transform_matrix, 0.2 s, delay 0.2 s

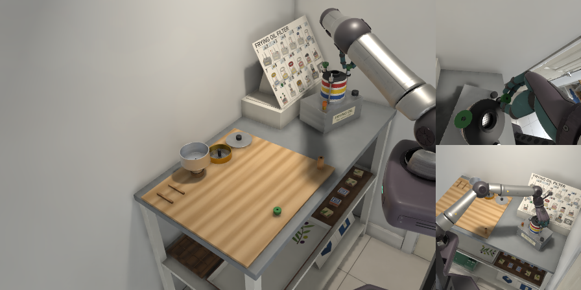R 355 -616 1113, 1 0 -100, -78 -63 -1, 19, tips 16 29 124, 24 62 125, 6 62 125, -10 42 56, -22 42 51. Base. Camera 198 854 1769, 39 -71 -59, -90 -42 -8
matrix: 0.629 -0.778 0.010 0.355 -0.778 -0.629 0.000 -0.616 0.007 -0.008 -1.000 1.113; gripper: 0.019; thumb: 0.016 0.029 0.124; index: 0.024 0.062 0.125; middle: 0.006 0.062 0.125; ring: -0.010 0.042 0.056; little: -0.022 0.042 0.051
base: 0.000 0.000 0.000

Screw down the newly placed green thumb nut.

matrix: 0.348 -0.937 0.001 0.354 -0.937 -0.348 0.004 -0.615 -0.003 -0.002 -1.000 1.113; gripper: 0.018; thumb: 0.016 0.028 0.124; index: 0.024 0.064 0.125; middle: 0.007 0.064 0.125; ring: -0.011 0.042 0.056
